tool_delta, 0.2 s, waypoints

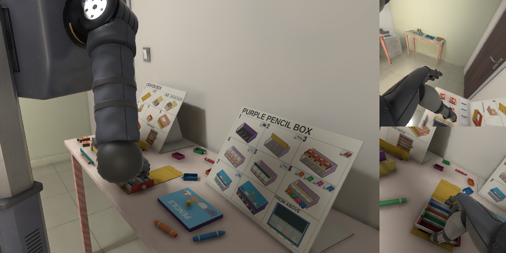R -201 487 914, -15 97 20, 80 0 61, 55, tips 15 -1 125, 15 93 125, 6 44 68, -10 41 60, -22 40 55. L -476 108 1221, 24 67 70, 94 0 -33, 96, tips 15 12 123, 21 -106 124, 4 -106 125, -13 -107 122, -28 -104 102. Base. Camera 506, 0 29 96, 100 0 0

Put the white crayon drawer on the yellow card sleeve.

R500500500500500500501t500499500i500501500m500500500r500500500l500500500 L500500500 B500500500
